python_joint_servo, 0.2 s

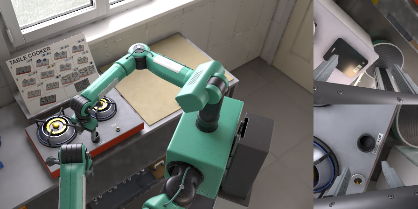R joints 90 17 -95 92 -90 85 -10, 581 0 154, 1 0 -100, -100 9 -1, 64. L joints 101 70 -77 130 -72 105 -117, 406 311 322, 0 0 -100, 0 -100 0, 110. Torso joints 615. Base. Camera -18 764 1428, 22 -63 -75, -93 -36 3
right.servo_j([1.575, 0.304, -1.654, 1.604, -1.579, 1.488, -0.178])
right.gripper.move(0.064)
left.servo_j([1.756, 1.214, -1.337, 2.267, -1.254, 1.836, -2.040])
left.gripper.move(0.110)
torso.move(0.615)
base.move(0.000, 0.000, 0.000)

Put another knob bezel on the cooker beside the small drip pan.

right.servo_j([1.577, 0.432, -1.658, 1.767, -1.585, 1.490, -0.144])
left.servo_j([1.756, 1.215, -1.337, 2.266, -1.255, 1.837, -2.041])
